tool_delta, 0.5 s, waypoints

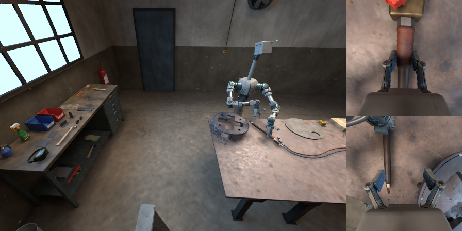R 1094 1147 1475, 11 87 -48, -88 -14 -45, 90. L 1233 1302 1326, 13 95 -27, -90 0 -43, 37. Base. Camera 1333, 0 60 80, 100 0 0

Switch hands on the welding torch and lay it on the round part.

R513435528499500502494 L523500425500500500463 B500500500
